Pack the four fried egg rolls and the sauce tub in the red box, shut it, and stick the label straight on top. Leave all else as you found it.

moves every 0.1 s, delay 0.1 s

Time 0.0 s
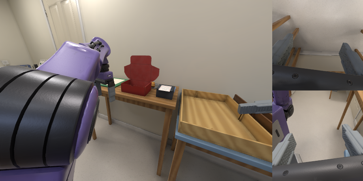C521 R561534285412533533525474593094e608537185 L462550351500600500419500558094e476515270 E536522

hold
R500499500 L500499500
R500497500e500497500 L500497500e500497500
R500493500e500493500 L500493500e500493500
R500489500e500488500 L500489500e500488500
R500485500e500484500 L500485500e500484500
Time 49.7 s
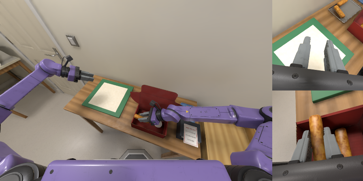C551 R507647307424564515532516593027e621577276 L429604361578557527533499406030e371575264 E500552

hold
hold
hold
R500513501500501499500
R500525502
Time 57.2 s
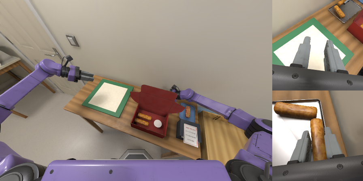C551 R552655362428557540536481591029e623590270 L429604361578557527533499406030e371575264 E500552

R468445500498499495500
R463445500497498494500
R459447499497498494500
R458449499497498494500
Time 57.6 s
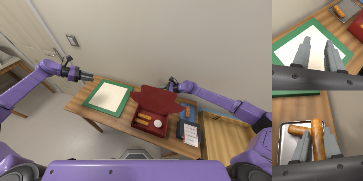C551 R540635362431562537533482593027e622578275 L429604361578557527533499406030e371575264 E500552

R456451497497499493500e485476523
R455451496497499493500
R453453495497499493500
R452454494497499493500
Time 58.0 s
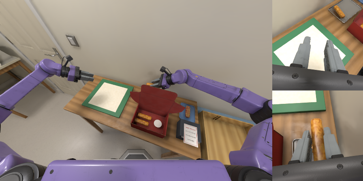C551 R525617361436569533530483594027e616569283 L429604361578557527533499406030e371575264 E500552

R450457491497500493500
R449458488497500493500
R448461484498501494500
R448464480498502494500
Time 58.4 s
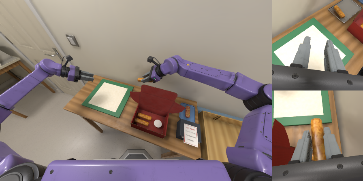C551 R510604358441575531528484595027e608561290 L429604361578557527533499406030e371575264 E500552

R448471473499502494500
R449477467499503495500
R454488458500503496500
R461500451
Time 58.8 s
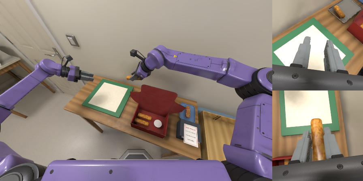C551 R490593349448580531530483594027e593548296 L429604361578557527533499406030e371575264 E500552

R477516447502502501500
R492528448503501503500
R511538455505500506500
R524543463506499507500
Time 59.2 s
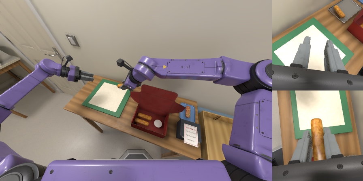C551 R482597333449579534532481593027e592546296 L429604361578557527533499406030e371575264 E500552

R534547471506498509500
R538547477506498510500
R541547483506498510500
R542547486506498509500
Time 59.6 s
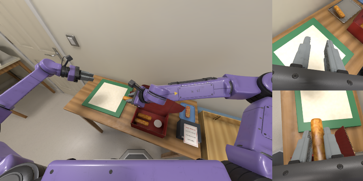C551 R493614321440569539533477592027e609559288 L429604361578557527533499406030e371575264 E500552

R543548490506498509500
R541548491506498509500
R535548494505498508500
R528546495504499506500
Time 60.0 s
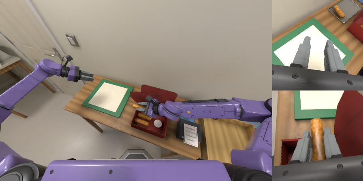C551 R506629318432560542533474591027e621570277 L429604361578557527533499406030e371575264 E500552

R517532497
R508517499
hold
hold
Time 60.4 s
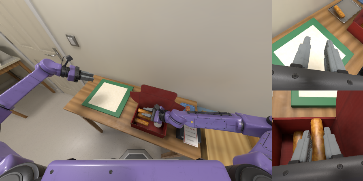C551 R513641317429555543534473590027e626579268 L429604361578557527533499406030e371575264 E500552

hold
R500513500
R501526499501499500500
R500532499
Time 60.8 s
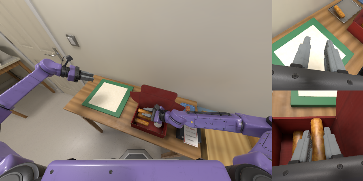C551 R513642317429555543534473590027e626579268 L429604361578557527533499406030e371575264 E500552

R500527499
R500516499
R501508499500500500508
hold
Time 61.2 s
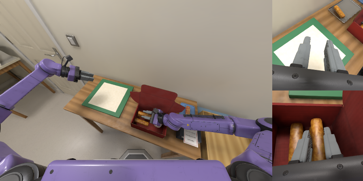C551 R513652317428555543533472590027e624586269 L429604361578557527533499406030e371575264 E500552

hold
hold
hold
hold
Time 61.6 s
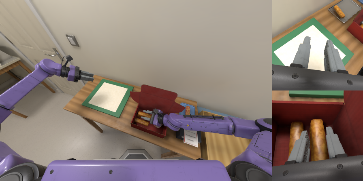C551 R513652317428555543533472590035e624586269 L429604361578557527533499406030e371575264 E500552

R494484501499500499500
R487468501498499497500e496480514
R474456501496498494500e487469530
R463457500494497491500e474464544
